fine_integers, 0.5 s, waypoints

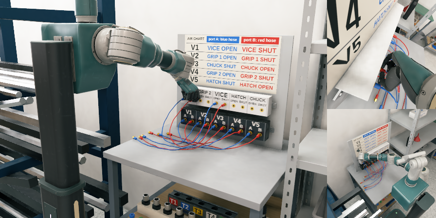R 698 -25 185, 25 14 -96, 1 -99 -14, 2, tips 14 35 105, 19 59 109, 6 45 63, -10 43 56, -22 42 51. Base. Camera -650 -842 562, 78 57 -26, 59 -80 0
69821,-2525,18534,-29798,169,-3738,216,1384,3484,10538,1886,5906,10853,632,4495,6267,-997,4265,5578,-2184,4156,5056,0,0,0

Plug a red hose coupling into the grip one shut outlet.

68422,-2315,20034,-29792,125,-3712,1200,1645,2859,10581,1670,6705,10729,632,4423,7095,-995,4052,6352,-2096,3941,5652,-22,-8,-2
